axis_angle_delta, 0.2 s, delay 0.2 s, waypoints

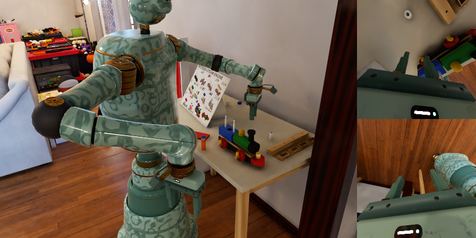R 320 -467 181, 0 0 -100, -96 26 0, 68. L 467 245 141, -1 0 -100, -19 -98 1, 38. Base. Camera 500 -999 711, -29 86 -43, 96 29 -6

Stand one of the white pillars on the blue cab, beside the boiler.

right position: 0.0 -0.1 0.0; rotation: -0.98 -0.10 -0.16 0.5
left position: 4.7 1.5 -3.2; rotation: 0.03 -0.05 1.00 12.8
base: 0.0 0.0 0.0
